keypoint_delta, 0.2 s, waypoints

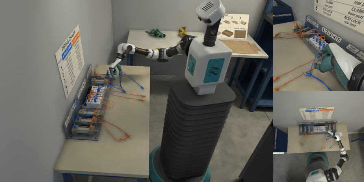R -129 871 1279, 21 88 -42, -88 -1 -47, 12, tips 15 28 124, 15 66 125, 7 44 74, -10 41 66, -21 39 59. Base. Camera 1864, 1 61 79, 100 -2 0

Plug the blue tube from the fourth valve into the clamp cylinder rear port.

R542537492490512524499512526t500500500i500500500m500500500r500500499l500500500 B500500500
